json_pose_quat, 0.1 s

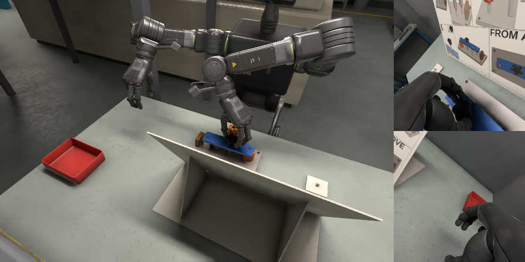R 521 -288 991, 0 0 -100, 100 0 0, 54, tips 15 12 125, 23 81 125, 6 81 125, -10 40 66, -22 39 60. L 509 33 938, 0 0 -100, -36 -93 0, 36, tips 15 -21 124, 24 -72 125, 6 -72 125, -10 -40 66, -21 -39 60. Base. Camera 1004 149 1426, -66 -32 -68, -44 90 1
{"right": {"position": [0.521, -0.288, 0.991], "rotation": [0.001, -0.707, -0.707, 0.001], "gripper": 0.054, "thumb": [0.015, 0.012, 0.125], "index": [0.023, 0.081, 0.125], "middle": [0.006, 0.081, 0.125], "ring": [-0.010, 0.040, 0.066], "little": [-0.022, 0.039, 0.060]}, "left": {"position": [0.509, 0.033, 0.938], "rotation": [0.001, -0.983, 0.181, -0.001], "gripper": 0.036, "thumb": [0.015, -0.021, 0.124], "index": [0.024, -0.072, 0.125], "middle": [0.006, -0.072, 0.125], "ring": [-0.010, -0.040, 0.066], "little": [-0.021, -0.039, 0.060]}, "base": [0.000, 0.000, 0.000]}

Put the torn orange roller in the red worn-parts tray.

{"right": {"position": [0.521, -0.288, 0.992], "gripper": 0.055, "thumb": [0.016, 0.012, 0.124], "little": [-0.021, 0.040, 0.059]}, "left": {"position": [0.508, 0.033, 0.937], "rotation": [-0.002, -0.985, 0.173, 0.001], "gripper": 0.024, "thumb": [0.016, -0.034, 0.122], "index": [0.023, -0.066, 0.124], "middle": [0.006, -0.067, 0.124], "ring": [-0.010, -0.040, 0.065], "little": [-0.021, -0.039, 0.059]}}
